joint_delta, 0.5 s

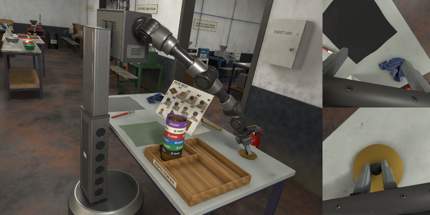R joints 49 47 -111 27 -11 7 132, 523 -721 28, 41 -29 -87, -58 -81 0, 21. L joints 111 65 -122 144 -75 -5 105, 320 380 323, 0 -1 -100, 87 50 0, 110. Torso joints 935. Base. Camera -649 -1288 654, 60 72 -34, 79 -60 12

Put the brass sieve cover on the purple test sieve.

R623629455762452380497479 L502502500501499502499500 T499 B500500500
